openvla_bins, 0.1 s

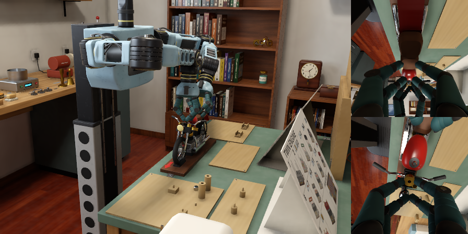R 41 3 1308, -4 99 16, 98 7 -16, 15, tips 18 -15 131, 19 16 131, -19 5 127, -19 -7 127. L 89 -19 1423, -26 91 -31, 92 13 -38, 21, tips 18 18 130, 19 -19 130, -19 -13 128, -19 13 128. Base. Camera 1370, 2 -96 -29

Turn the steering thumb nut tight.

126 127 130 127 170 141 1 128 128 128 128 128 128 128 128 128 128 128 128 128 128 128 128 128 128 14 128 128 128 128 128 128 128 128 128 128 128 128 128 128 128
